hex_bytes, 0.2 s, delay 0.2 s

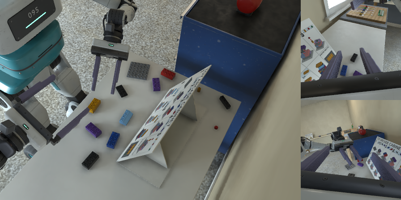R -215 697 498, 59 7 80, 73 37 -57, 128. L -134 807 608, -15 48 -86, -98 -17 8, 55. Base. Camera 1824, 3 82 57, 100 -4 0

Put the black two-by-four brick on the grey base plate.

80080080080080080000074F80EA5274F6E890B920800800800
